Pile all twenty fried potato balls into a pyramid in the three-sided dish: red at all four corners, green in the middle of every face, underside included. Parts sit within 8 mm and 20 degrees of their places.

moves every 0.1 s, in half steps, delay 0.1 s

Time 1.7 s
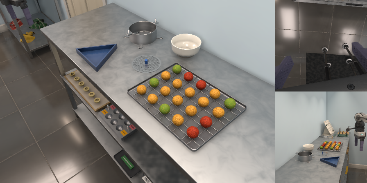C544 R367609485500600499582500443110e280563460

hold
B502498499
B507493497
B513486493
B520478490
B526471487
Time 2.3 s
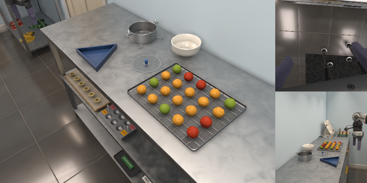C544 R376609485500600499581499441110e290563462

B530466485
B533463483
B536461482
B537460482
B536460482
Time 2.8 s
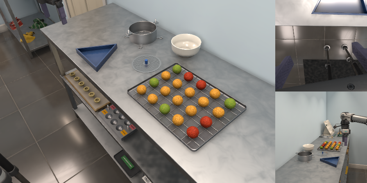C544 R412609482500600499577500436110e324563465

B535461482
B532464484
B528468486
B524474488
B518480491
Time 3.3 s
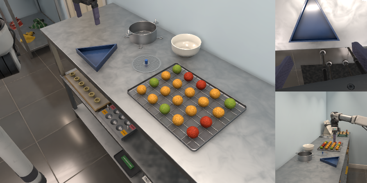C544 R443610478500600499574500432110e351563465

B512488494
B505495497
hold
hold
R512502489500498500460 B500500500
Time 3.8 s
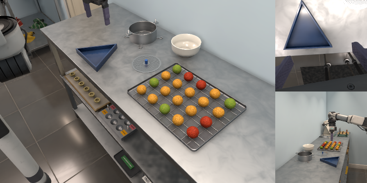C544 R450609477500600499572500431110e361563466

R529506477500496500460
R550510461500492500460
R564512448500490500500
R574514439500488500460
R579516436500486500467
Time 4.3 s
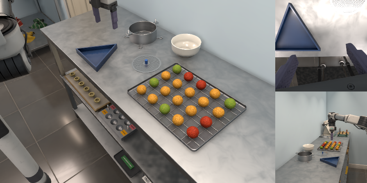C544 R464612466500600499578500437076e374561469

R581516433500486498500e586510523
R583514433500488498500e591518521
R581516433500488498500
R581516433502486500500
R581518433502486500500
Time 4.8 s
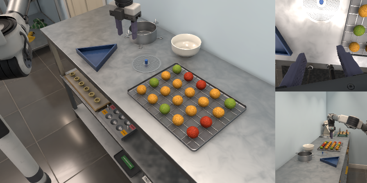C544 R486616448500600500585500447057e399561473

R579522436500486498500
R576532439500488498500
R572540442500488498500
R559548453500488498500
R539552466500490498500
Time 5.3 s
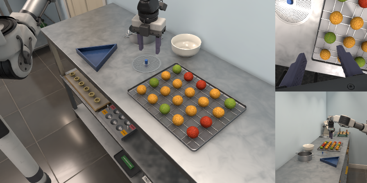C544 R505626432500600500591500458057e423563470

R521544483500494500500
R508532492500496500500
R502518500
R500506500
hold
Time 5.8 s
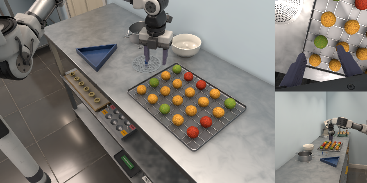C544 R508633430500600500592500461057e427566470

hold
R494516493
R489536486
R489564486
R491584490
R497588495
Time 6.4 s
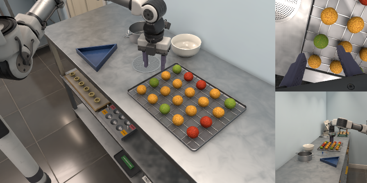C544 R506641428500600500592500461057e427569470

R500578498500500498483
R500558500
R498536500500500500500
R500516500
R500506500
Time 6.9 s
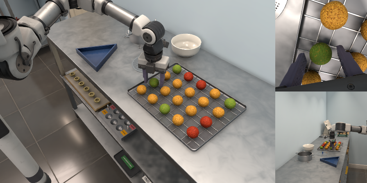C544 R505659427500600500592500461052e430578472

hold
R500500500500500500495
hold
hold
hold
R500480500500500500496
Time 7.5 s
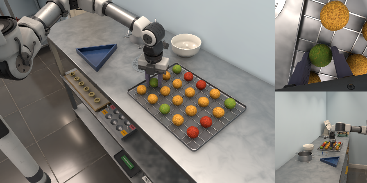C544 R506659427500600500592500461038e430578472

R497460503
R481440517
R464432531
R442444549
R425466563
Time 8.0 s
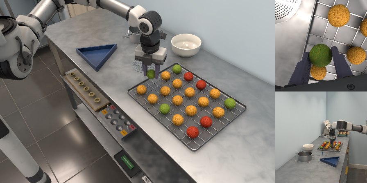C544 R500646431501600500592499461038e418570473

R416486571
R415496574
R415500574
R415500574
R415500574
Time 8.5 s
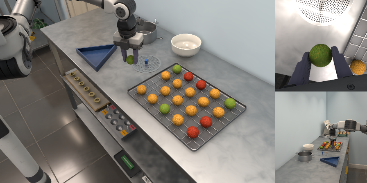C544 R478643451501600500592499461038e389569475

R415500574
R415500574500500502500
R414500572
R414500572
R416502571
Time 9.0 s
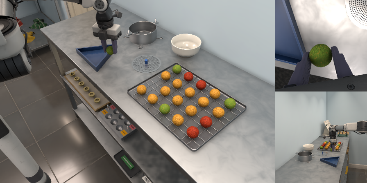C544 R455643470500600500592499461038e363571468

R425508563
R437514554
R457518537
R476520520
R490514509
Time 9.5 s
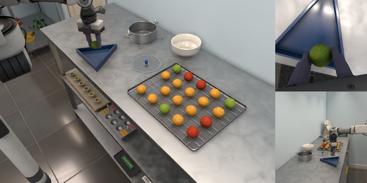C544 R439646484501600500592499461038e352574463

hold
hold
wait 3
R502500500
hold
hold
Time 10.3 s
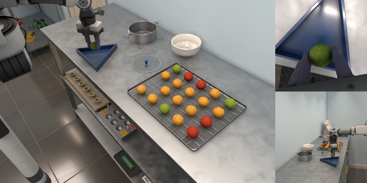C544 R439648485500600500592500461038e352574463

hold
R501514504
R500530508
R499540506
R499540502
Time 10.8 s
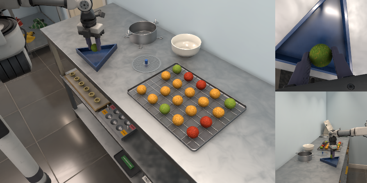C544 R439653486500600500592500461038e352577464

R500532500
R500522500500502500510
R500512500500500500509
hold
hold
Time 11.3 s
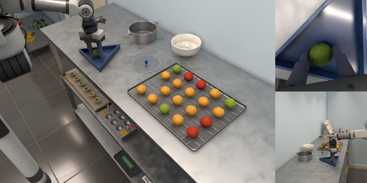C544 R439658486500600500592499461048e353579465

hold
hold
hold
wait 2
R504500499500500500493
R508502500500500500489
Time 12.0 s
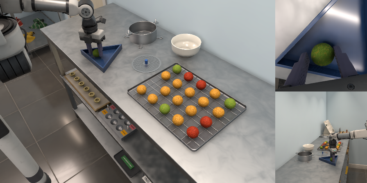C544 R439658486501600500592499461040e353579465

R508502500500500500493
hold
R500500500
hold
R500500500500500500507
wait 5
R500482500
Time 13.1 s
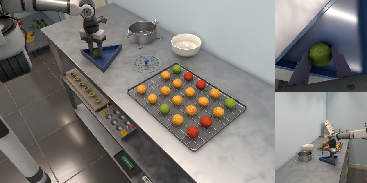C544 R440658486500600500592499461038e354579466

R502464500
R512450497500498502500
R525448492500496500500
R531466491500496500500
R529486493500496500500
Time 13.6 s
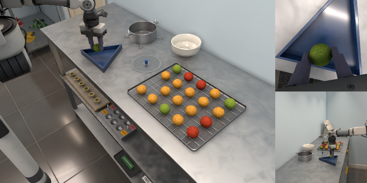C544 R443649485500600500593500463038e355575466

R519498495
hold
hold
hold
hold
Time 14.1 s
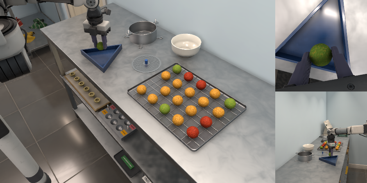C544 R447647484500600500593500464038e359574467

R498514499
R495530497
R495540497
R498540499
R500532500
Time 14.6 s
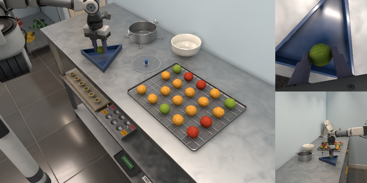C544 R446655483500600500593500464038e358577468

R500524500500500500510
R500512500500500500509
hold
hold
hold
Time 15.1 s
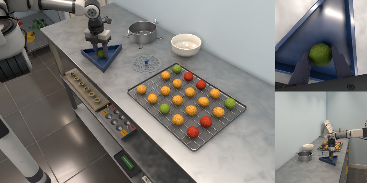C544 R446658483500600500593500464045e359579468

hold
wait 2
R500484500
R501466498
R512452481500496500500
R528446461500492500500
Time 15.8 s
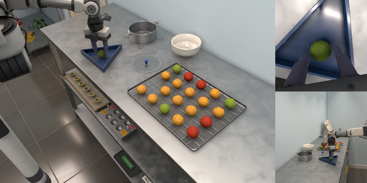C544 R446653483500600500593500465047e358577468

R545460440500486500500
R556478425500482500510
R560492416500482500500
R562496415500482500500
R562498415500482500500
